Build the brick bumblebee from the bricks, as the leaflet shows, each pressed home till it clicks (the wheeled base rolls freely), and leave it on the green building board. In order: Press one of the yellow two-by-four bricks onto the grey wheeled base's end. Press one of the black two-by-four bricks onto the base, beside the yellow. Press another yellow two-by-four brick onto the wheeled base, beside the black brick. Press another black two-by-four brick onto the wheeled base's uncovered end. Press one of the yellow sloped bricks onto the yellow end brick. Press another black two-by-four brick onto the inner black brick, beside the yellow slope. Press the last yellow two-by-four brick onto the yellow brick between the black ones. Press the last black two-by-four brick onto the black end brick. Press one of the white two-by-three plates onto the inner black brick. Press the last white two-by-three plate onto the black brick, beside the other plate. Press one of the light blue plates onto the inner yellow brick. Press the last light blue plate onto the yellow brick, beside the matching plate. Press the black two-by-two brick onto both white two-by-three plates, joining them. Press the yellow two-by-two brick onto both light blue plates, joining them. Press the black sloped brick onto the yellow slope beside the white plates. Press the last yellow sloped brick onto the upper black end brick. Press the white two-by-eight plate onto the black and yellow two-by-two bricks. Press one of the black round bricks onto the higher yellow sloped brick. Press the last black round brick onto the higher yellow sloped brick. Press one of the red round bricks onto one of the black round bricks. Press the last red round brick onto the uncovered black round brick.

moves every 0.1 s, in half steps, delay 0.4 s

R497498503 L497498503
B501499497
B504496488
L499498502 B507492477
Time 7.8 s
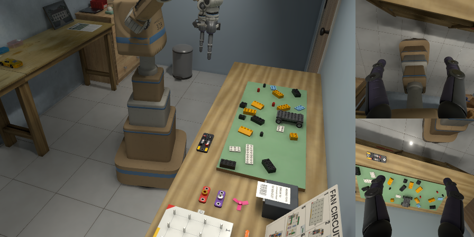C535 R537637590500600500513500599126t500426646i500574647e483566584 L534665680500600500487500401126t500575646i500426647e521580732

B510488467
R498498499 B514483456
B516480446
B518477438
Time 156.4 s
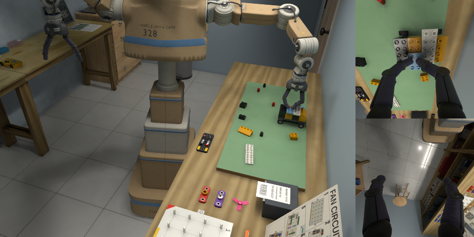C535 R381623536500600500599500490126t500426646i500574647e373552590 L636695557498600502594502465006t500511646i500488648e625600602

Lt500473484i500540473
Lt500470481i500544468
hold
hold
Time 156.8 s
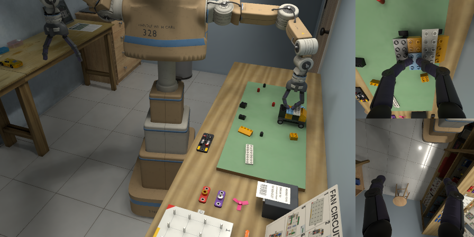C535 R381623536500600500599500489126t500426646i500574647e373552590 L636696557499600501594502465006t500511646i500488647e625601602

hold
L499504502
L498496504
L496496505
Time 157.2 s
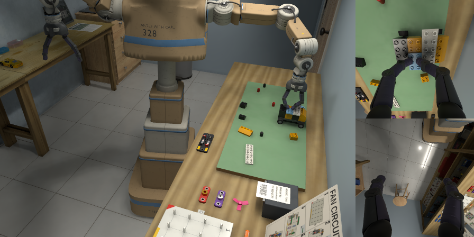C535 R381623536500600500599500489126t500426646i500574647e373552589 L636696557499600502594502465006t500511646i500488647e625601601

L490496507t500472484i500541472
L481496509t500477487i500535478
L473496512t500478488i500534479
L472496514t500482491i500528485
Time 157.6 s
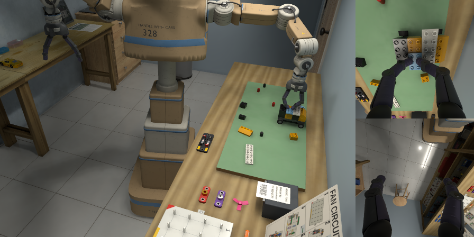C535 R381623536500600500599500489126t500426646i500574647e373552589 L636696557498600502594502465006t500511646i500488647e625601602

L472496514t500485493i500524488
L478496510
L486496507
Lt500484492i500526486
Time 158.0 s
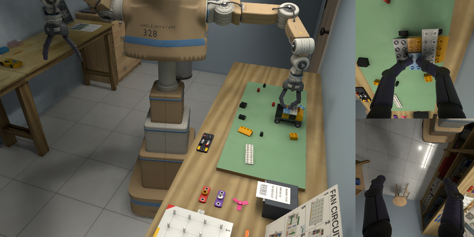C535 R381623536500600500599500490126t500426646i500574647e373552590 L632696559498600502594502465006t500511646i500488647e625600604

Lt500481490i500530483
Lt500478488i500534480
Lt500475486i500537476
Lt500471482i500542470
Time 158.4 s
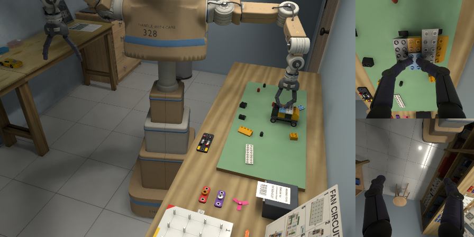C535 R381623536500600500599500489126t500426646i500574647e373552590 L628696560499600502594502465006t500511646i500488648e625599605

Lt500470481i500543468
Lt500471482i500543469
Lt500478487i500534478
Lt500493495i500514492
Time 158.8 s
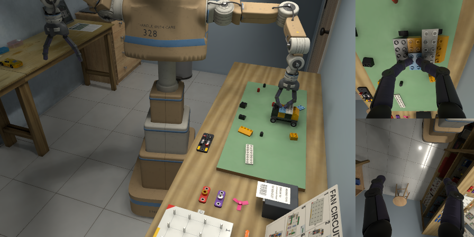C535 R381623536500600500599500490126t500426646i500574647e373552590 L628696560498600502594502465006t500511646i500488648e625599605

Lt500504500i500499499
Lt500505500i500496499
Lt500505501i500495500
Lt500503501
Lt500501500i500499500
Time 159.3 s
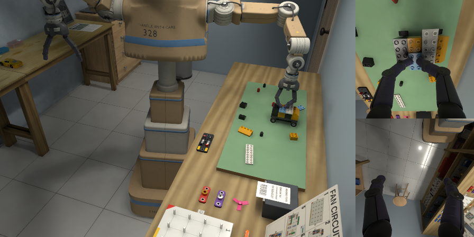C535 R381623536500600500599500489126t500426646i500574647e373552590 L628696560498600502594502465006t500512645i500489647e625599605

Lt500499500
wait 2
L498486504
L500474504500502500500
L514472517500510500500
L533474530498518499500t500502500i500499500
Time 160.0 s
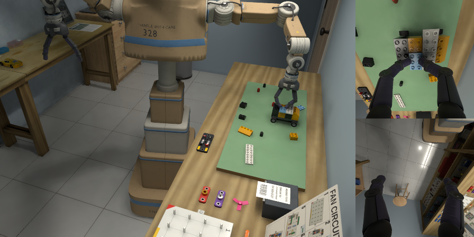C535 R381623536500600500599500489126t500426646i500574647e373552590 L628696560498600502594502465014t500516646i500485646e625599605

L556482552498530499500e502488538
L573492566500540500500
L582500572498544499500i500499500
L580504571499546497500
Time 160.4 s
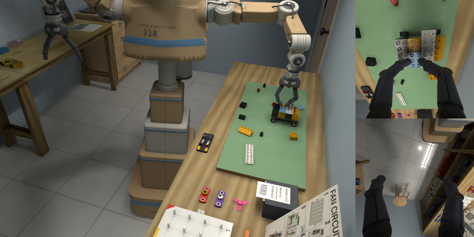C535 R381623536500600500599500490126t500426646i500574647e373552590 L629692561498600502592502462014t500515646i500485646e625597608

L577516568499546497500
L572534563498544499500
L553548548498536499500
L529556528499526497500
